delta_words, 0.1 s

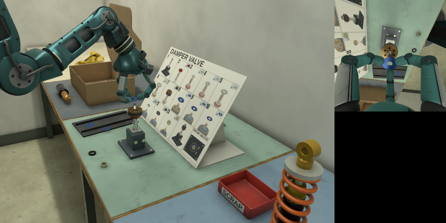R -98 335 795, 0 100 1, -99 1 -16, 28, tips 0 -24 136, 18 11 136, -19 11 136. Base. Camera 501, 1 42 91, 100 -3 0

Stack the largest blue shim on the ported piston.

R right 7 up 1 near 12 ccw 1 close 15t500502499i496497497m503498498 B500500500
